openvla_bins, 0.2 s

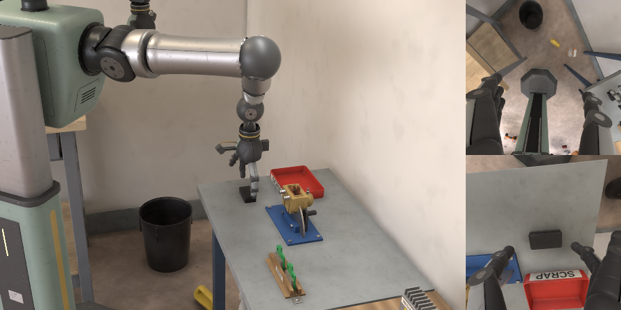R 44 80 1723, -1 88 47, -26 -46 85, 95, tips 0 -59 145, 23 102 129, 0 54 146, -23 102 129. L -291 -314 1908, -1 89 46, 92 19 -35, 126, tips 0 76 145, 23 -74 147, 0 -74 147, -23 -74 147. Base. Camera 912, 1 -89 -46

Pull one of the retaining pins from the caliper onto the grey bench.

134 124 112 137 127 129 159 128 131 128 128 128 128 128 123 126 128 128 128 128 128 128 128 128 128 255 128 128 128 128 128 128 128 128 128 128 128 128 128 128 128
